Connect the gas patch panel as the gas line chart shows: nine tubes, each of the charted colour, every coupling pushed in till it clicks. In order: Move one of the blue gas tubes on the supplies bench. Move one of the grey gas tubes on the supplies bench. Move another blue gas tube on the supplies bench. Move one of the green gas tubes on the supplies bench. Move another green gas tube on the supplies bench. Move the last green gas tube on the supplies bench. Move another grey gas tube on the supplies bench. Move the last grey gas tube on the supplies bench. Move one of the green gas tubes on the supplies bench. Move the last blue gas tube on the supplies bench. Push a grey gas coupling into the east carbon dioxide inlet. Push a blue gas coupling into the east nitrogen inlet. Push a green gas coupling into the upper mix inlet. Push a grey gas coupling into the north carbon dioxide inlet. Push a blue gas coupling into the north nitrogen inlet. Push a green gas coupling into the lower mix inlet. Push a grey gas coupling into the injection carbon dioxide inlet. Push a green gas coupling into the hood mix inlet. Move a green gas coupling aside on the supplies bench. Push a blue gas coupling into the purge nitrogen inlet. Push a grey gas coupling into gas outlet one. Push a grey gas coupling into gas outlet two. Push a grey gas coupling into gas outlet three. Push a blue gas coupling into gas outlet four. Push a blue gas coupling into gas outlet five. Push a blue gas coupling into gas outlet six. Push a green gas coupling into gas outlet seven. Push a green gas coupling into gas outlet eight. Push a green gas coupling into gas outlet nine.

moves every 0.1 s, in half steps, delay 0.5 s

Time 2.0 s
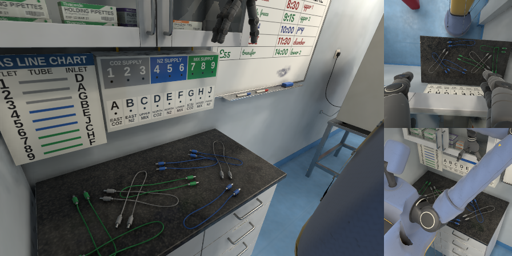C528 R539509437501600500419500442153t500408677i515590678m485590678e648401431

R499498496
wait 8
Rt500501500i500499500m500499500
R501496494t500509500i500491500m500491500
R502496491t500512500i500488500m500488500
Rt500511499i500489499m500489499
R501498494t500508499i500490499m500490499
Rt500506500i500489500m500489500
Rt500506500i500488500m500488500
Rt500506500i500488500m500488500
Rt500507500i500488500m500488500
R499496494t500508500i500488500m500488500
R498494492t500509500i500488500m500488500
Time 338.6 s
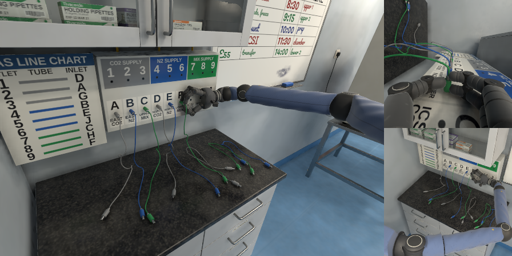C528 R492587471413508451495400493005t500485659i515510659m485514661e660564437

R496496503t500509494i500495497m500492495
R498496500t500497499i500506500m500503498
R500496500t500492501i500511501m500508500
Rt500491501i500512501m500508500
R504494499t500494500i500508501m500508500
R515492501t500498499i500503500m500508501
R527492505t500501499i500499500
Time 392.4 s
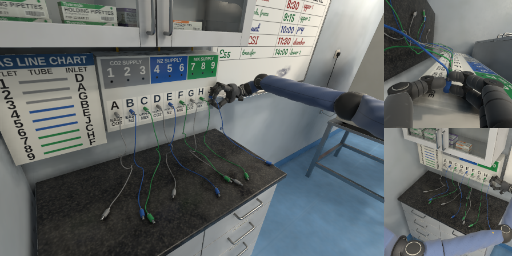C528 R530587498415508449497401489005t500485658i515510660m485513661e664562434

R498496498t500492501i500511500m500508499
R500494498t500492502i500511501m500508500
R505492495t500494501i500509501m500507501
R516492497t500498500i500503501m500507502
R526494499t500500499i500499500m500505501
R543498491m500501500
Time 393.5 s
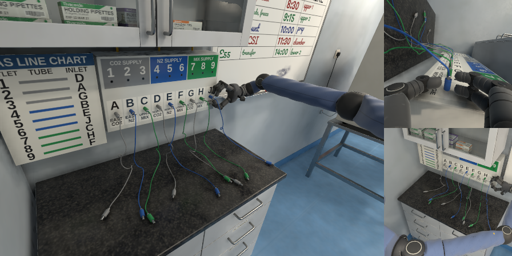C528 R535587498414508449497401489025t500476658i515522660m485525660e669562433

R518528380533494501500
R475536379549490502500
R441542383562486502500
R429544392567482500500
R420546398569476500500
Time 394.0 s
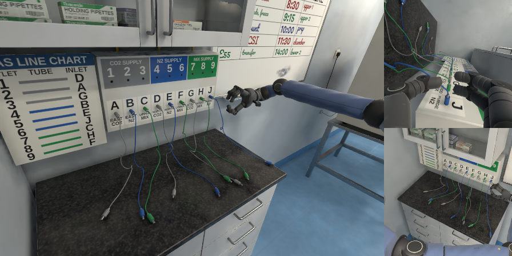C528 R553590481415511449497401484023t500477659i515522660m485522660e699567425

R414544401571472500500e444468528
R411544406573468497500
R410542408576462494500
R408544409576454493500
R409542413576448491500e370448535
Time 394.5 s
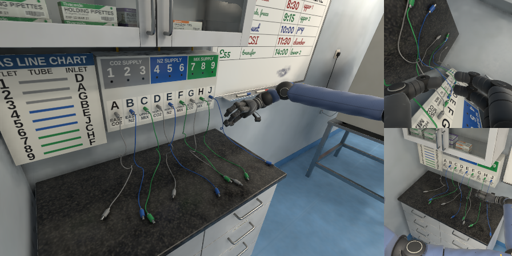C528 R541602452420535451506423436023t500477659i515521660m485522660e703561424

R411538416573442487500e352438533
R416532421568438484500e340430525
R424528428561436481500e331436514
R434524436555436480500e333440502
R441516443547438478500e335438491
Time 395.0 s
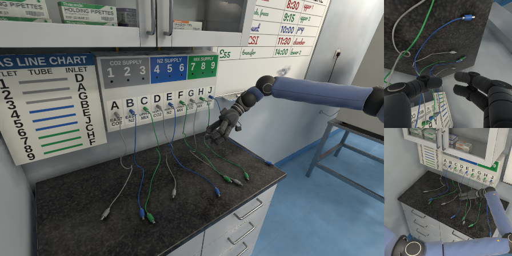C528 R518616429438567458537478410022t500477659i515521660m485522660e678551432

R448516447540440477500e334438479
R453514450536442476500e338436468
R456518454534444475500
R459522457527448474500
R469530468518460480500e378462454
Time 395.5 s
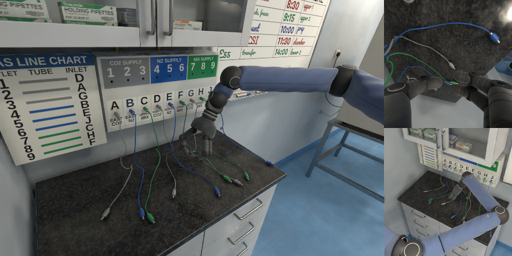C528 R501624412469591474581511443022t500477659i515521660m485522660e637535433

R481532479511476485500e417466462
R494522491507490493500e457480478
R499506496
hold
hold
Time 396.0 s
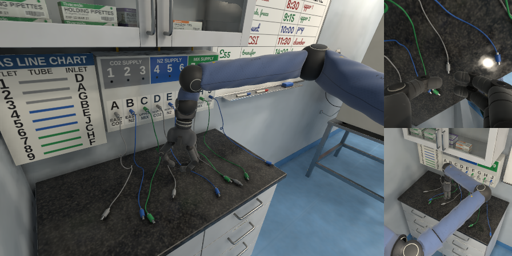C528 R491631402497599491599502489022t500477659i515521660m485522660e600520423

R499516496
R499538496
R501562496
R502574498500500502500
R502580498
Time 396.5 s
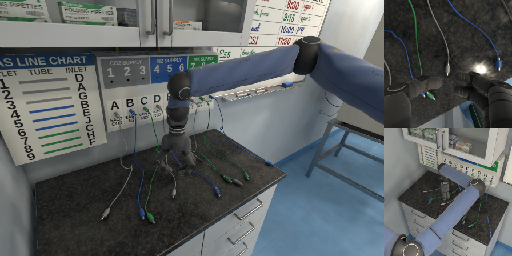C528 R491634402500600493600500494022t500477659i515521660m485522660e595517420

R502574498
R501558496e488534500
R499540496e487526498
R499524496
R502516498
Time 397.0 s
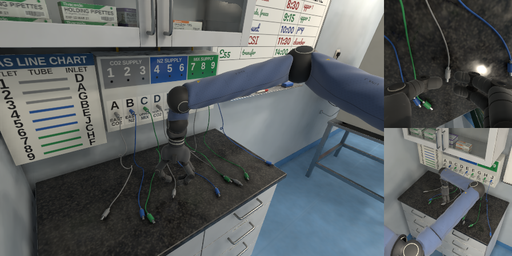C528 R490650401500600493600500494022t500477659i515521660m485522660e593527421

R500506498
hold
hold
hold
Rt500504500i500497501m500496500
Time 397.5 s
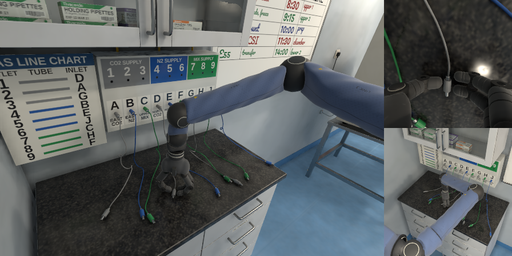C528 R491661401500600493600500494022t500477659i515521660m485522660e591533421

Ri500496501m500495500
Rt500504500i500496501m500495500
Rt500504500i500496501m500495500
R499500496i500496501m500495500
Rt500498500i500496501m500499500
Ri500495500
Ri500495500m500501499
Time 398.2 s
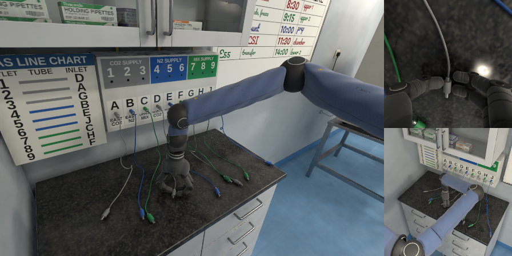C528 R491661401499600493600500494015t500481659i515518660m485518660e591533421

hold
Ri500496501
Rt500504498i500499499m500498499
Rt500511494i500494496m500492496
Rt500518490i500489493m500486493
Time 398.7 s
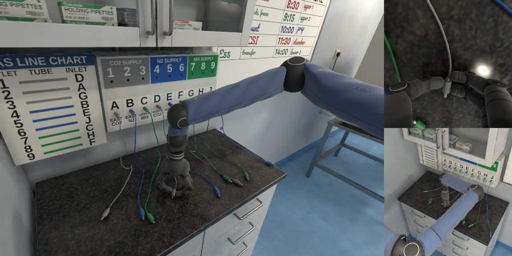C528 R491661401499600493600500494012t500480659i515512659m485516660e591533421

Rt500518490i500486493m500485493
Ri500486493
R501494496t500516491m500485492
R501488496i500485492
R500476498t500515492i500486493
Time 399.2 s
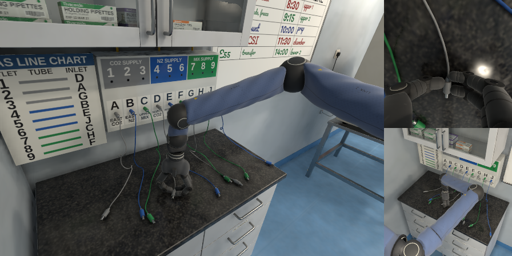C528 R490661401499600493600500494007t500483657i515510659m485515659e591533421

R500464498t500512494i500489494m500488494
R499444496t500511494
R499424496498500500500i500489494
R486404491493512506500t500513494i500488494
R471396486488528513500t500514492i500486492m500486492e537474509
